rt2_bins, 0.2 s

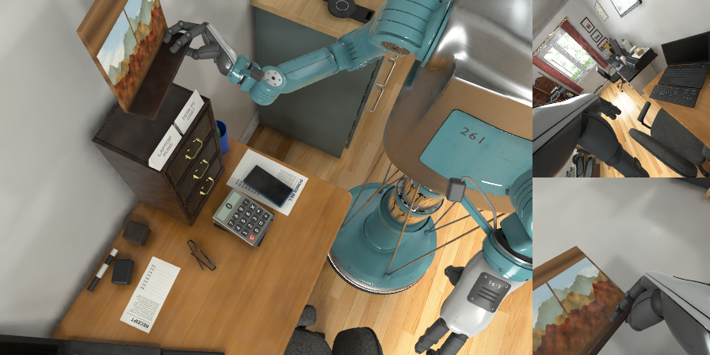R 193 -658 525, 67 -70 25, -74 -60 31, 0, tips -6 52 116, 19 32 117, 7 60 125. L 472 -30 602, 0 0 -100, -100 0 0, 96, tips 15 12 123, 21 -106 124, 4 -106 125. Camera 633 -221 1222, -35 -17 -92, -45 89 0

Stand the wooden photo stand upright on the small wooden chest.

0 117 118 100 129 128 116 255 128 128 128 128 128 128 128 128 128 128 128 128 128 128 128 0 128 128 128 128 128 128 128 128 128
